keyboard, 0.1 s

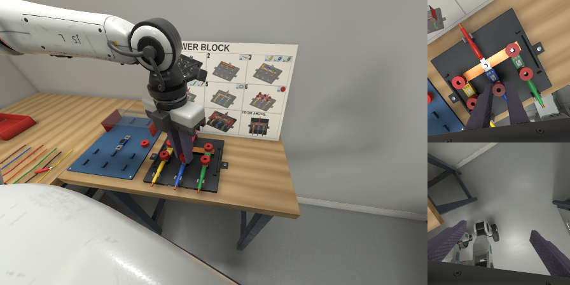R 408 179 16, 0 100 0, 69 0 -73, 128. L -83 310 254, 0 100 0, 86 0 -52, 24. Base. Camera 365, 0 71 70, 100 0 0

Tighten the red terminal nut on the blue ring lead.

L> e11 x24
